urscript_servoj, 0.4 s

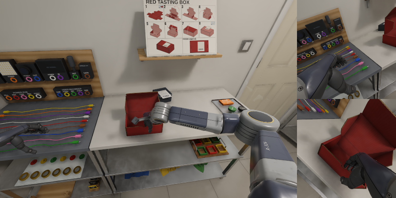R joints 30 83 -94 91 52 -63 58, 564 -62 876, 0 0 -100, 98 21 0, 30, tips 15 24 125, 21 69 125, 4 69 126, -13 70 121, -27 71 110. L joints 74 49 -38 84 72 -84 -17, 497 433 937, 17 -36 -92, -98 6 -20, 80, tips 15 0 125, 21 -94 125, 4 -94 125, -13 -94 122, -27 -94 107. Torso joints 518. Base. Head -7 36. Camera 121 -9 1396, 81 -10 -58, -12 -99 0
servoj([0.5193, 1.4455, -1.6429, 1.5875, 0.9035, -1.1055, 1.0134]) # right
rq_move(176) # right
set_thumb([0.015, 0.024, 0.125]) # right
set_index([0.021, 0.069, 0.125]) # right
set_middle([0.004, 0.069, 0.126]) # right
set_ring([-0.013, 0.070, 0.121]) # right
set_little([-0.027, 0.071, 0.110]) # right
servoj([1.2953, 0.8555, -0.6700, 1.4655, 1.2608, -1.4710, -0.3029]) # left
rq_move(44) # left
set_thumb([0.015, 0.000, 0.125]) # left
set_index([0.021, -0.094, 0.125]) # left
set_middle([0.004, -0.094, 0.125]) # left
set_ring([-0.013, -0.094, 0.122]) # left
set_little([-0.027, -0.094, 0.107]) # left
set_torso([0.518])
set_base([0.000, 0.000, 0.0000])
set_head([-0.1205, 0.6212])

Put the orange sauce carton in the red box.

servoj([0.5496, 1.5386, -1.5616, 1.6165, 1.0110, -1.1827, 0.9838]) # right
set_thumb([0.015, 0.025, 0.125]) # right
set_ring([-0.013, 0.070, 0.122]) # right
set_little([-0.028, 0.071, 0.110]) # right
servoj([1.2954, 0.8547, -0.6703, 1.4668, 1.2603, -1.4709, -0.3024]) # left
set_ring([-0.013, -0.095, 0.122]) # left
set_little([-0.027, -0.095, 0.107]) # left
